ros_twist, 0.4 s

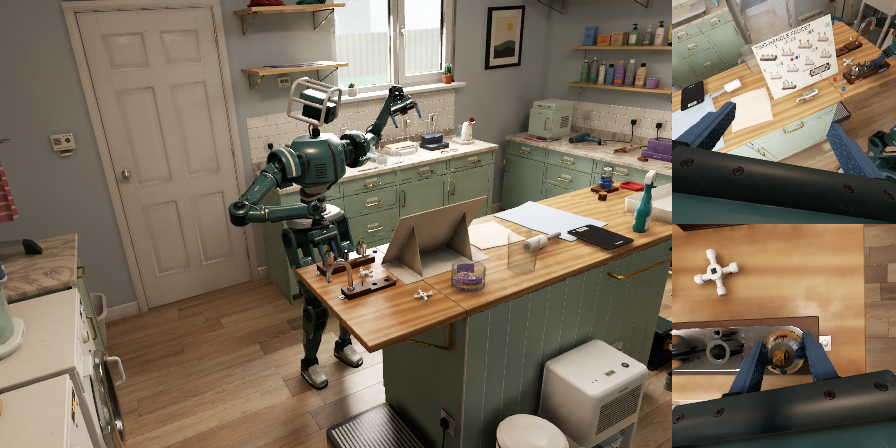R 392 -249 945, 40 -2 -92, -5 -100 0, 44. L 205 431 1379, 73 -37 -57, -63 -69 -36, 110. Base. Camera 1801 -1306 1811, -73 57 -38, 64 77 -6

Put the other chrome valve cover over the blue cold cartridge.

right_twist: {linear: {x: 0.001, y: -0.002, z: -0.002}, angular: {x: 0.00, y: 0.00, z: 0.02}}
right_gripper: {position: 0.058}
left_twist: {linear: {x: 0.000, y: 0.000, z: 0.000}, angular: {x: 0.00, y: 0.00, z: 0.00}}
left_gripper: {position: 0.110}
cmd_vel: {linear: {x: 0.000, y: 0.000}, angular: {z: 0.000}}
